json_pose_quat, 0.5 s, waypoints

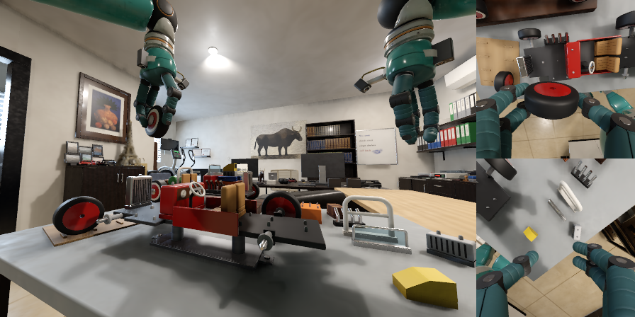R 393 -348 216, 0 0 -100, 35 -94 0, 48, tips 0 -33 145, 12 32 147, -12 32 147. L 537 107 258, 0 0 -100, -64 -76 0, 51, tips 0 35 144, 12 -44 147, -12 -24 145. Base. Camera 179 -13 154, 99 -16 7, -16 -99 0
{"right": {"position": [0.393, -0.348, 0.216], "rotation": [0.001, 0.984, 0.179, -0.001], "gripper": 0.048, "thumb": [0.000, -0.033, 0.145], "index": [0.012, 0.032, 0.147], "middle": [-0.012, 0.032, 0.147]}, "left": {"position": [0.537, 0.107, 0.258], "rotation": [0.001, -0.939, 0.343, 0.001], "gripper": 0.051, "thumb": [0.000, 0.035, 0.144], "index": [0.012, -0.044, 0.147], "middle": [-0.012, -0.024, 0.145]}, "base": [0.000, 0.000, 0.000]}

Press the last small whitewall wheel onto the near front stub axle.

{"right": {"position": [0.392, -0.348, 0.216], "rotation": [0.000, 0.984, 0.179, 0.001], "index": [0.012, 0.032, 0.146], "middle": [-0.012, 0.032, 0.146]}, "left": {"position": [0.536, 0.106, 0.259], "rotation": [0.002, -0.939, 0.343, 0.001], "gripper": 0.036, "thumb": [0.000, -0.001, 0.131], "index": [0.012, 0.001, 0.134], "middle": [-0.012, -0.016, 0.144]}, "base": [0.003, 0.009, 0.141]}
